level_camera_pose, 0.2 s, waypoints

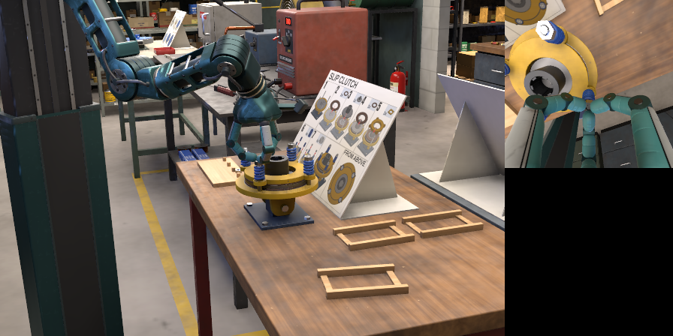R 1 383 1289, 1 100 0, -64 1 -76, 8, tips 0 -14 137, 10 6 134, -10 6 134. Base. Camera 529, -1 29 96, 100 4 0
R500596572501600500436501424008t500500500i500500500m500500500 B500500500

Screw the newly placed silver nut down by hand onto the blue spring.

R500598572500600500407500463010t500501499i502501503m499500502
